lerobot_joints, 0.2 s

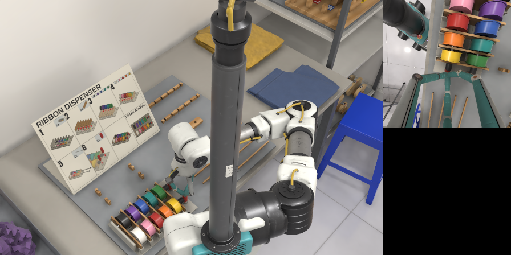R joints 79 36 -90 137 76 -93 93, 387 -35 74, 0 0 -100, 99 14 0, 0, tips 0 -2 198, 4 3 198, -4 3 198. Torso joints 330. Base. Camera -496 212 1449, 63 -20 -75, -30 -95 0
{"j1.pos": 78.9, "j2.pos": 35.8, "j3.pos": -90.4, "j4.pos": 137.2, "j5.pos": 75.6, "j6.pos": -92.5, "j7.pos": 92.8, "grip.pos": 0, "thumb_x.pos": 0.0, "thumb_y.pos": -2.3, "thumb_z.pos": 198.3, "index_x.pos": 3.7, "index_y.pos": 3.2, "index_z.pos": 198.4, "middle_x.pos": -3.7, "middle_y.pos": 3.2, "middle_z.pos": 198.4, "t1.pos": 330.3, "forward.pos": 0.0, "left.pos": 0.0, "turn_left.pos": 0.0}

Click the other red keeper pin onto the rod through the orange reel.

{"j1.pos": 78.1, "j2.pos": 35.7, "j3.pos": -91.2, "j4.pos": 136.7, "j5.pos": 74.5, "j6.pos": -92.1, "j7.pos": 92.5, "grip.pos": 47, "thumb_x.pos": 0.0, "thumb_y.pos": 38.5, "thumb_z.pos": 175.2, "index_x.pos": -44.5, "index_y.pos": -25.5, "index_z.pos": 163.2, "middle_x.pos": 46.3, "middle_y.pos": -26.7, "middle_z.pos": 162.3, "t1.pos": 329.6, "forward.pos": -0.1, "left.pos": 0.1, "turn_left.pos": 0.0}
